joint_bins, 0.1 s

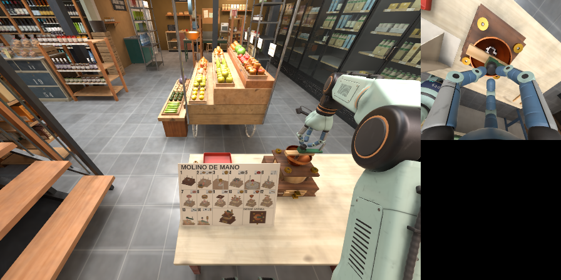R joints 23 28 64 4 78 65, 527 -222 295, 0 0 -100, 1 -100 0, 20, tips 0 -18 147, 16 9 147, -15 9 147. Torso joints 222. Base. Head 0 41. Camera 59 210 717, 75 0 -66, 0 -100 0

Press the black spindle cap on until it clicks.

128 128 128 128 128 128 18 128 129 128 126 126 128 129 127 128 128 128 128 128 128 128
